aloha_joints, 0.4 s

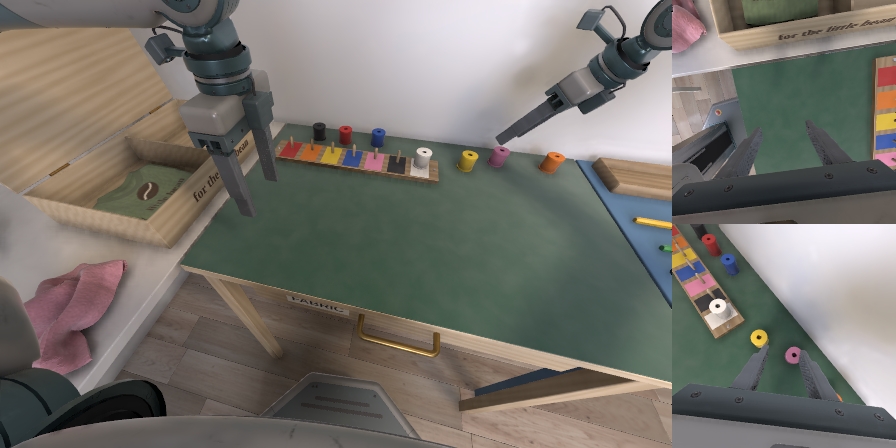R joints 114 56 -104 93 -75 67 -3, 703 -333 897, 37 29 -88, 62 -79 0, 56. L joints 121 43 -93 128 118 -90 -13, 428 176 913, 0 0 -100, 99 -12 0, 80. Torso joints 471. Base. Camera 132 9 1193, 64 8 -76, 12 -99 0
[2.104, 0.751, -1.629, 2.229, 2.060, -1.578, -0.226, 0.63, 1.997, 0.980, -1.822, 1.623, -1.310, 1.173, -0.045, 0.44, 0.471, 0.000, 0.000, 0.000]

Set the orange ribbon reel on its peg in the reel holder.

[2.104, 0.751, -1.630, 2.229, 2.060, -1.578, -0.226, 0.63, 1.956, 1.054, -1.784, 1.424, -1.257, 1.250, -0.316, 0.44, 0.471, 0.000, 0.000, 0.000]
